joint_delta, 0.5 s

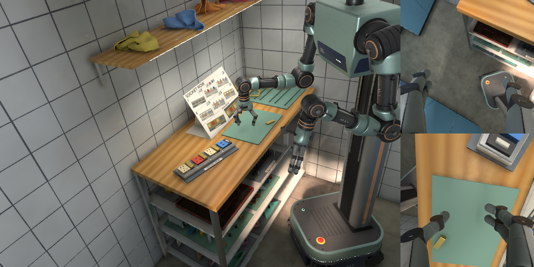R joints 4 5 96 5 -100 32, 442 -263 88, 0 0 -100, 85 -53 0, 64, tips 0 -42 146, 12 40 147, -12 40 147. L joints -12 5 135 5 -105 72, 384 249 216, 29 0 -96, -35 -93 -11, 126, tips 0 75 145, 12 -74 147, -12 -74 147. Torso joints 885. Base. Camera 760 1119 1011, -3 -83 -56, -98 14 -15

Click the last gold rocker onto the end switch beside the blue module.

R297635677629534203501t500500500i500500500m500500500 L501500499499500499500 B500500500
